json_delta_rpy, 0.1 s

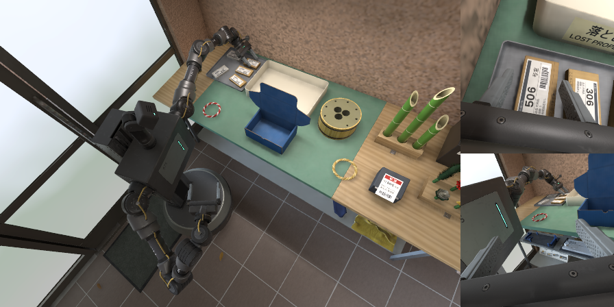R 358 -82 240, -34 94 -7, 94 34 -5, 110. L 272 881 38, 67 -22 -71, -30 -95 1, 69. Base. Camera 737 -322 1217, -29 38 -88, 93 32 -17

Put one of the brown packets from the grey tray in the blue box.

{"left": {"position": {"x": 2.1, "y": -0.4, "z": -4.3}}}
